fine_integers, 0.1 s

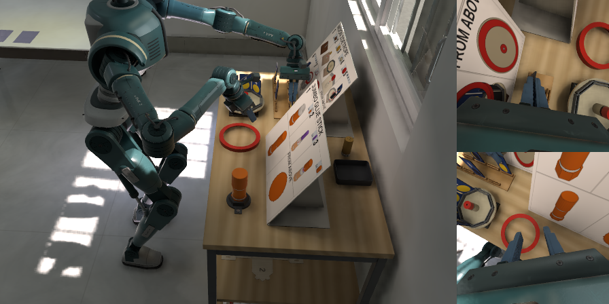R 455 -181 160, 38 28 -88, 61 -79 1, 43. L 628 39 80, -1 -49 -87, -100 0 1, 3. Base. Camera 429 -1404 1087, -2 74 -67, 100 4 2
45524,-18137,15986,-27512,-9434,-7022,4282,62764,3882,7955,19298,-19324,4971,270,0,0,0

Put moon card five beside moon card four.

45523,-18131,15989,-27512,-9434,-7023,4282,62244,4089,9787,19321,-19319,4966,0,-2,0,0
